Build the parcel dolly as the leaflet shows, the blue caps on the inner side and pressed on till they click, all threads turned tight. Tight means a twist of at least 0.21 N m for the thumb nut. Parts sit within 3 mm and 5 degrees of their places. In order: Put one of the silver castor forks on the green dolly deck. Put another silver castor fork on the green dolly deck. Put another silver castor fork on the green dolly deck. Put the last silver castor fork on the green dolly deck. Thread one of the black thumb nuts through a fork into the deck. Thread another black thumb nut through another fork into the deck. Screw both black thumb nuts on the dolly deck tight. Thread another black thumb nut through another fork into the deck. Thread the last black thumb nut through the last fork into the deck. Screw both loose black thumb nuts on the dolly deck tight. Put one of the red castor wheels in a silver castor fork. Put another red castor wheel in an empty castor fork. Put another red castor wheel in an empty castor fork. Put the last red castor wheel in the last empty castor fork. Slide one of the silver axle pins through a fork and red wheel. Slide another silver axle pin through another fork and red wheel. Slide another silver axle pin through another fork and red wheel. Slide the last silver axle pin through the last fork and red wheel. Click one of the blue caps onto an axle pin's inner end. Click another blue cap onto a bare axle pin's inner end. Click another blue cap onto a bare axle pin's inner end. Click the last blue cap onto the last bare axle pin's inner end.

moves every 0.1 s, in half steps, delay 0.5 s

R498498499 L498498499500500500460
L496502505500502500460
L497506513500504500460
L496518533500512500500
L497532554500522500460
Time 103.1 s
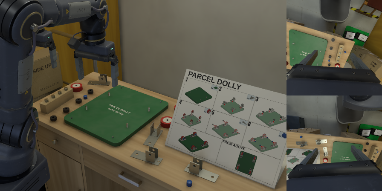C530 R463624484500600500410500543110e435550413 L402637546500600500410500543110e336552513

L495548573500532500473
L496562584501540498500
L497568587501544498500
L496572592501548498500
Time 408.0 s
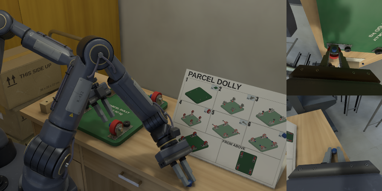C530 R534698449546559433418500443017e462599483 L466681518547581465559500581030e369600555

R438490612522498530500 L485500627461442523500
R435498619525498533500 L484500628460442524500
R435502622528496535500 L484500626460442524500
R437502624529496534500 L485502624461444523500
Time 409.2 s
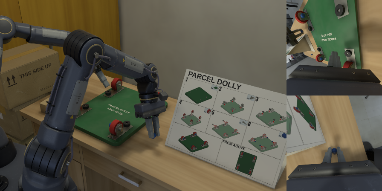C530 R505690508507595469426485435017e458593475 L459679586552576461455564563000e363612571

R453486632536496529500 L499506514
R453484635536494529500 L499502504503500500500
R457482630536496526500
R458482633538496526500
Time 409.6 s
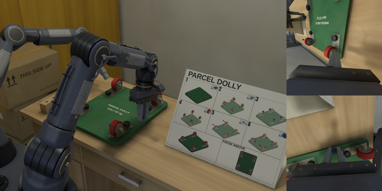C530 R494688535487599491432485428017e461597481 L456683605553574460440567544000e368623577

R462484631535498523500
R465490623532498521500
R473502601523498516500
R481516577517500511500
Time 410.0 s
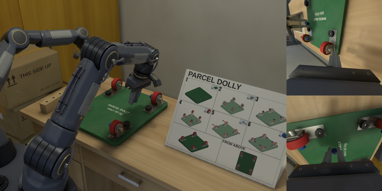C530 R484685562468594514438490422017e467605489 L456683608554575460440567544000e368624578

R489526545
R494530521
R498524506
R500514500e497510510
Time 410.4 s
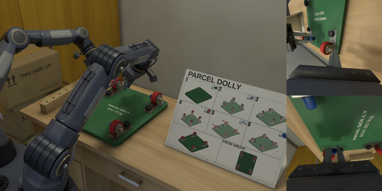C530 R477683587454583532441498419017e471616499 L456683608554575461440567544000e368624578

R501506498
hold
R500500497
hold
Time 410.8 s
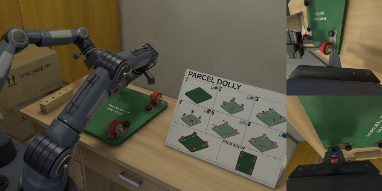C530 R476688593453581535440500420017e472621503 L456683608554575460440567544000e368624578

hold
hold
hold
R500498497 L500498497
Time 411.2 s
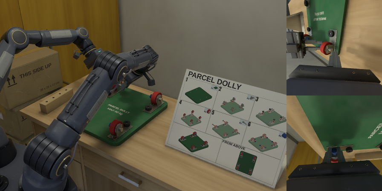C530 R476689593453581535440500420017e471622504 L456683608554575460440567544000e368624578

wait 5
R500498497 L503506497
L505514494
L510522490
R500496497502500501500 L512524489
R498496499 L514518488
R496496502 L516510487
R491498505 L513502487
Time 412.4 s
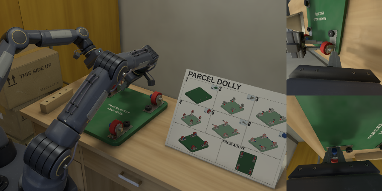C530 R476689593453581535440500420017e471621504 L457684607554575460440567544000e369625578

R487498507 L509498489
R487500507
R491500505
hold
